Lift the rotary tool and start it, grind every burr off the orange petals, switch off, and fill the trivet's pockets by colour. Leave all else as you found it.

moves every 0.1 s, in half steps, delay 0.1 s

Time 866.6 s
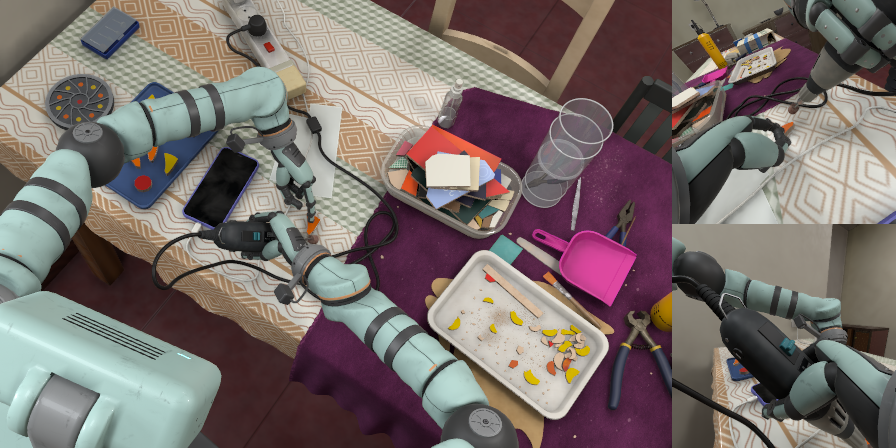C564 R488767369422561515493468594015t509513606i516545602m504537594e563726284 L503786395476592469410491542000t528435579i523407602m504466553e435728381

hold
Li493516503
R501496502 Li494516503
hold
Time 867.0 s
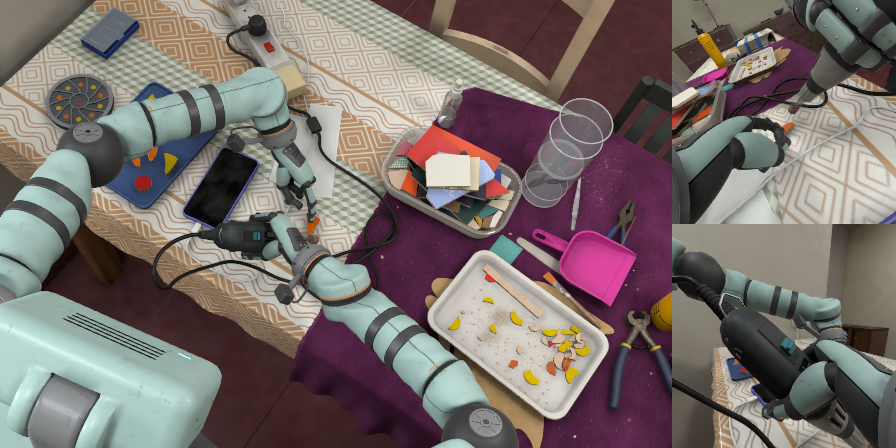C564 R488767369422561515493468594015t509513606i516545602m504537594e563726284 L503786395476592469409490541000t528435579i523407602m504466553e435728381

R501496502 Li494517504
hold
Li494517504
hold
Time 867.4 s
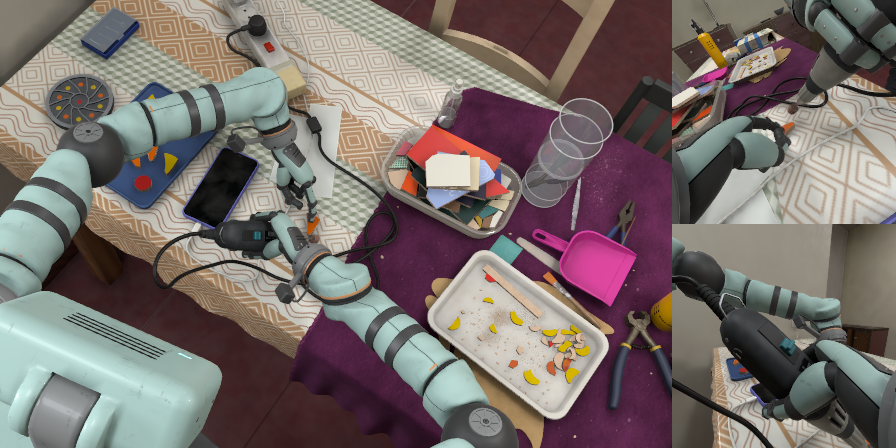C564 R488767369422561515493468594015t509513606i516545602m504537594e563726284 L503786395476592469409490541000t528435579i523408602m504466553e435728381

hold
R502498499 Li495517504
R503504500499494498500
R504510502497488497500
